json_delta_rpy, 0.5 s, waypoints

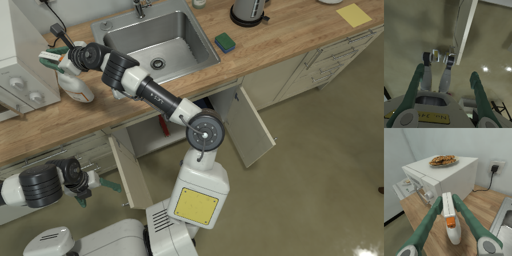R 828 -122 1012, 63 70 -34, 75 -67 2, 23. L 400 -70 721, -21 -1 -98, 0 -100 1, 124. Camera 202 -369 1571, 34 -15 -93, -40 -92 0

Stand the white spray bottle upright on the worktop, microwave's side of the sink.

{"right": {"position": {"x": 2.1, "y": 0.6, "z": -19.2}, "rotation": {"roll": 0.2, "pitch": -0.4, "yaw": -0.2}, "grip": 0.11}, "left": {"position": {"x": -0.9, "y": 0.0, "z": 0.4}}}
